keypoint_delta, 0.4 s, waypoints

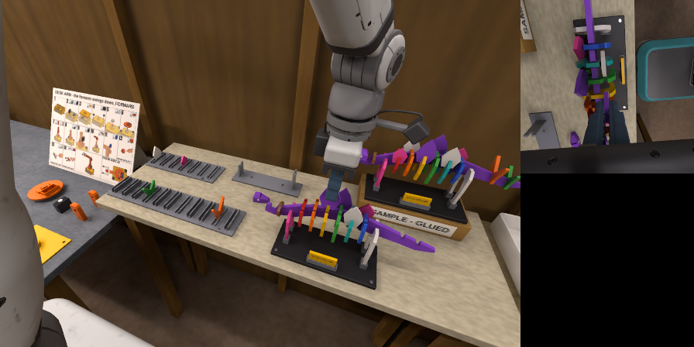R 133 297 333, -1 100 -1, -37 -1 -93, 4. Base. Camera 471, 0 61 79, 100 -1 0

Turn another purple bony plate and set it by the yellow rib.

R501503500497500496501500505 B500500500
